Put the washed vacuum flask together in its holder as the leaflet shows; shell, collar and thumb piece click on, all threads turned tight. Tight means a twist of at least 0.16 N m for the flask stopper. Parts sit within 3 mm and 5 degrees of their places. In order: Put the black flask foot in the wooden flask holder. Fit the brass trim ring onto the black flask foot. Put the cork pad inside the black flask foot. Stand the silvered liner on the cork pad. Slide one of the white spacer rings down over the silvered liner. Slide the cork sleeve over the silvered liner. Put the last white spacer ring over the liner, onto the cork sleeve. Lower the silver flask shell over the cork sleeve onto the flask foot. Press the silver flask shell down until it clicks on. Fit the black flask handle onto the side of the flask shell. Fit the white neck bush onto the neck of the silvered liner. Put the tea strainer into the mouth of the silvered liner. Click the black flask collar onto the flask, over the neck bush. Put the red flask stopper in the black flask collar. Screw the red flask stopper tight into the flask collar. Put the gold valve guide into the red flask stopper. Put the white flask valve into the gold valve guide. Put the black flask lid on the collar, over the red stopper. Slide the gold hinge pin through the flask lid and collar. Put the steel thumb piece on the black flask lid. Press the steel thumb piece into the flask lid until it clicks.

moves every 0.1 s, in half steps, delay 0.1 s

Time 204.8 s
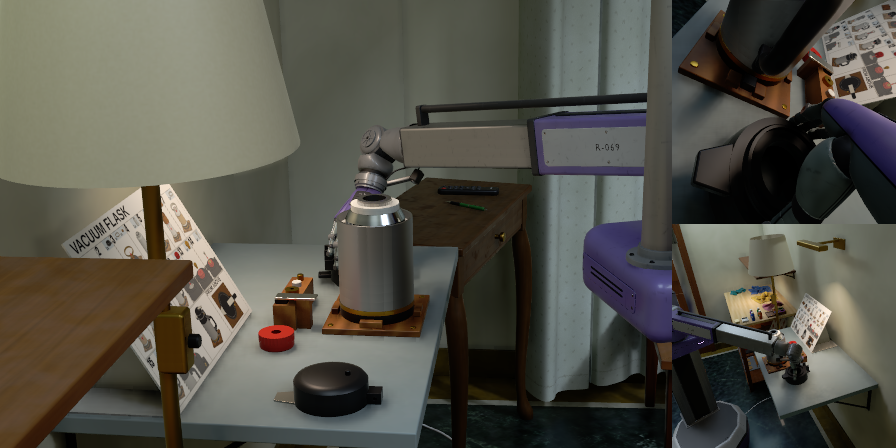C516 R507658738501600502449502414093t515478616i521612614m504613619r488612616l471609593e533603743

Rt500505502m500499500r500494503l500495503
Ri500498501m500497500r500497502l500496503
Rt499510503i500495502m500494501r500498501
Rt499517505i500491504m500491503r500495502
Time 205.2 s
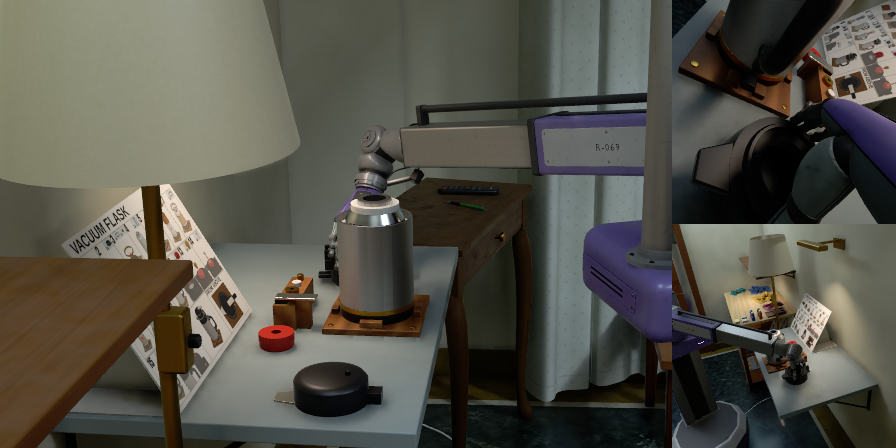C516 R507658738501600502449502414093t516481617i521612614m504612619r488610618l471604597e533603743

Rt499519505i500491503m500490502
Rt499521505i500490504m500488503r501493502l500499501
Rr501494502l500498501
hold
Rr501496501
hold
R500496500502502501500
R494482498502508501500
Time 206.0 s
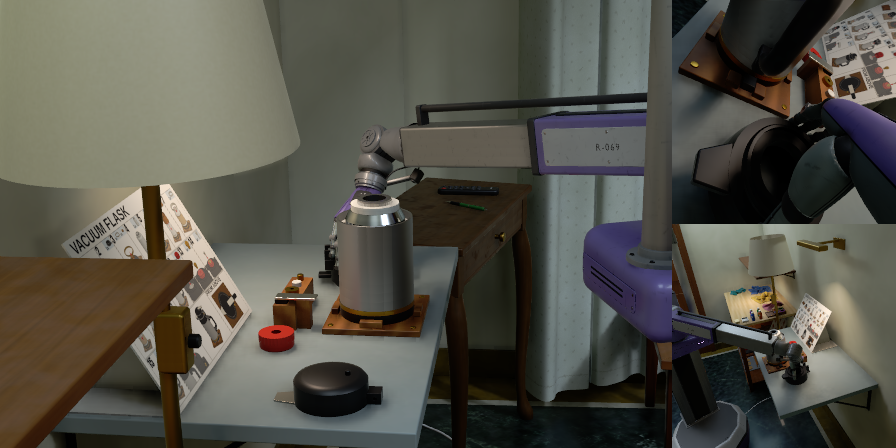C516 R507657738501600502449503414093t516482618i521610615m504611620r487609618l471601598e533603743

R483462496500516500500t497520504r501497501
R468444494500526500500
R457436494500534500500
R449432494500540500500
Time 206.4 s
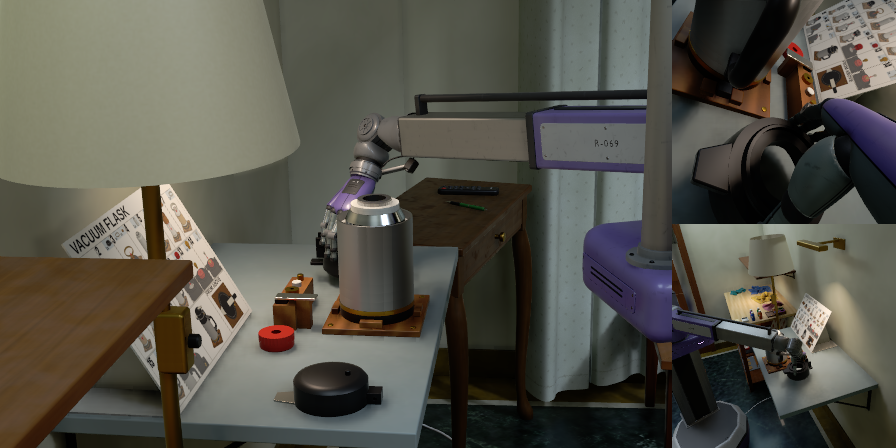C516 R502650737502600502438503422093t516482618i521610615m504612620r487609617l471601598e532597742

R449432494500542500500
R452432490501540503500
R455434488501538503500t496519503m501488503
R462434485502540501500
